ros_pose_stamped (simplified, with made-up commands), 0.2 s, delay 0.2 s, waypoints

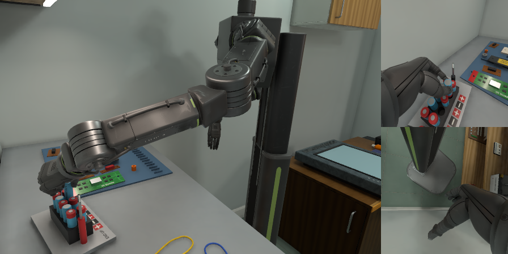R 87 -249 804, -5 -60 -80, 10 79 -60, 81, tips 13 -10 103, 18 89 104, 3 90 105, -11 90 102, -24 88 86. L 547 483 970, 2 -56 -83, -100 -3 0, 6, tips 13 -25 105, 14 -51 106, 6 -37 53, -8 -36 47, -18 -35 43. Base. Camera 302 1015 1285, -6 -95 -31, -100 5 3
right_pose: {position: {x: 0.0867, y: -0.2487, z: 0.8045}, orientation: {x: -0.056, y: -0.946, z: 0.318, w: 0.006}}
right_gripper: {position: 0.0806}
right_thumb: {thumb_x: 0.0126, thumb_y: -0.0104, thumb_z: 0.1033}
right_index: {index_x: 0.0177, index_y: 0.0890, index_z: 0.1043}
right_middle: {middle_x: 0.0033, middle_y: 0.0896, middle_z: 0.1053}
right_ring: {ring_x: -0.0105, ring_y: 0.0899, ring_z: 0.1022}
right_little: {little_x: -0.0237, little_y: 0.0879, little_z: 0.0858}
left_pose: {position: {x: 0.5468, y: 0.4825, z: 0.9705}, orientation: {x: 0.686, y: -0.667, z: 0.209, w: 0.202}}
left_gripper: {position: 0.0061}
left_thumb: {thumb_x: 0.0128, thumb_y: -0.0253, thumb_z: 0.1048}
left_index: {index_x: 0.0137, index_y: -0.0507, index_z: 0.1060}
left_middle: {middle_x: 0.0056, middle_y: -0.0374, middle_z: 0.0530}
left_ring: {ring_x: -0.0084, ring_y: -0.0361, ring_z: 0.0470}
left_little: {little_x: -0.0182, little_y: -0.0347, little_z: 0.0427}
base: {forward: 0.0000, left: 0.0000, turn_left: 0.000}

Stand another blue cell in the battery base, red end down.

right_pose: {position: {x: 0.0869, y: -0.2493, z: 0.8042}, orientation: {x: -0.056, y: -0.947, z: 0.318, w: 0.006}}
right_thumb: {thumb_x: 0.0125, thumb_y: -0.0103, thumb_z: 0.1033}
left_pose: {position: {x: 0.5469, y: 0.4826, z: 0.9641}, orientation: {x: 0.687, y: -0.666, z: 0.204, w: 0.208}}
left_gripper: {position: 0.0000}
left_thumb: {thumb_x: 0.0147, thumb_y: -0.0400, thumb_z: 0.1003}
left_index: {index_x: 0.0155, index_y: -0.0368, index_z: 0.1011}
left_middle: {middle_x: 0.0056, middle_y: -0.0375, middle_z: 0.0530}
left_ring: {ring_x: -0.0085, ring_y: -0.0363, ring_z: 0.0469}
left_little: {little_x: -0.0179, little_y: -0.0347, little_z: 0.0426}
base: {forward: -0.0001, left: 0.0000, turn_left: 0.000}
